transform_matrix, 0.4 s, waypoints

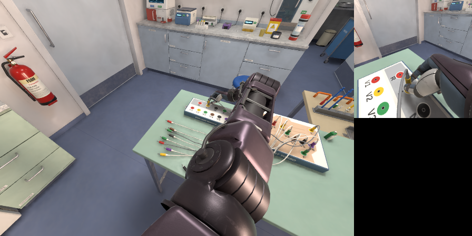R 255 -660 908, 50 50 -70, 71 -71 0, 1, tips 14 30 104, 14 49 106, 6 38 53, -8 36 47, -18 35 43. Base. Head -56 48. Camera 93 -70 1412, 37 -56 -74, -83 -55 0
matrix: 0.498 0.706 0.504 0.255 0.498 -0.708 0.501 -0.660 0.710 0.002 -0.704 0.908; gripper: 0.001; thumb: 0.014 0.030 0.104; index: 0.014 0.049 0.106; middle: 0.006 0.038 0.053; ring: -0.008 0.036 0.047; little: -0.018 0.035 0.043
base: 0.000 0.000 0.000
head: -0.986 0.830

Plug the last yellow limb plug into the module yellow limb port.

matrix: 0.499 0.706 0.503 0.256 0.498 -0.708 0.501 -0.660 0.710 0.001 -0.704 0.905; gripper: 0.000; thumb: 0.014 0.046 0.099; index: 0.016 0.034 0.100; ring: -0.009 0.036 0.048
